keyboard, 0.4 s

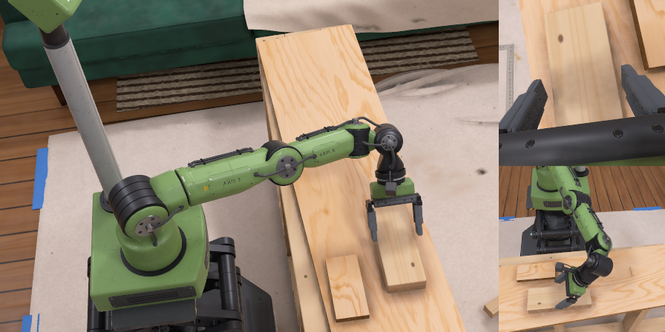R 181 1581 1018, 6 79 -61, -100 0 -10, 94. Camera 2220, -8 78 62, 99 10 0

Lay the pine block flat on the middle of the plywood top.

> f18 s5
